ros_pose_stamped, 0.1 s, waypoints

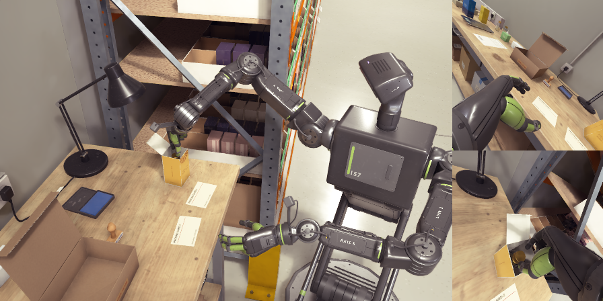R 276 -649 140, 0 0 -100, -57 -82 0, 19, tips 16 23 124, 16 70 126, 6 45 65, -10 42 58, -22 41 52. L 481 -294 99, -20 -91 -36, -98 21 -1, 73, tips 15 -3 125, 24 -90 126, 7 -91 125, -10 -40 66, -21 -39 59. Camera 1252 143 1045, -69 -41 -59, -51 86 -1
right_pose: {position: {x: 0.2764, y: -0.6487, z: 0.1400}, orientation: {x: 0.954, y: -0.300, z: 0.002, w: 0.000}}
right_gripper: {position: 0.0192}
right_thumb: {thumb_x: 0.0157, thumb_y: 0.0229, thumb_z: 0.1244}
right_index: {index_x: 0.0160, index_y: 0.0696, index_z: 0.1255}
right_middle: {middle_x: 0.0063, middle_y: 0.0445, middle_z: 0.0648}
right_ring: {ring_x: -0.0102, ring_y: 0.0422, ring_z: 0.0577}
right_little: {little_x: -0.0221, little_y: 0.0412, little_z: 0.0517}
left_pose: {position: {x: 0.4815, y: -0.2941, z: 0.0989}, orientation: {x: 0.515, y: -0.642, z: 0.358, w: 0.440}}
left_gripper: {position: 0.0726}
left_thumb: {thumb_x: 0.0152, thumb_y: -0.0029, thumb_z: 0.1246}
left_index: {index_x: 0.0240, index_y: -0.0904, index_z: 0.1255}
left_middle: {middle_x: 0.0066, middle_y: -0.0905, middle_z: 0.1255}
left_ring: {ring_x: -0.0101, ring_y: -0.0400, ring_z: 0.0660}
left_little: {little_x: -0.0212, little_y: -0.0394, little_z: 0.0594}

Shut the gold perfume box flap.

right_pose: {position: {x: 0.2813, y: -0.6574, z: 0.1900}, orientation: {x: 0.954, y: -0.300, z: 0.002, w: 0.000}}
right_gripper: {position: 0.0188}
right_thumb: {thumb_x: 0.0157, thumb_y: 0.0226, thumb_z: 0.1244}
right_index: {index_x: 0.0153, index_y: 0.0705, index_z: 0.1255}
right_middle: {middle_x: 0.0063, middle_y: 0.0447, middle_z: 0.0708}
right_ring: {ring_x: -0.0103, ring_y: 0.0406, ring_z: 0.0635}
right_little: {little_x: -0.0216, little_y: 0.0397, little_z: 0.0567}
left_pose: {position: {x: 0.4814, y: -0.2937, z: 0.0989}, orientation: {x: 0.515, y: -0.644, z: 0.353, w: 0.442}}
left_gripper: {position: 0.0725}
left_thumb: {thumb_x: 0.0152, thumb_y: -0.0021, thumb_z: 0.1246}
left_index: {index_x: 0.0243, index_y: -0.0913, index_z: 0.1255}
left_middle: {middle_x: 0.0070, middle_y: -0.0912, middle_z: 0.1253}
left_ring: {ring_x: -0.0102, ring_y: -0.0399, ring_z: 0.0660}
left_little: {little_x: -0.0210, little_y: -0.0397, little_z: 0.0592}
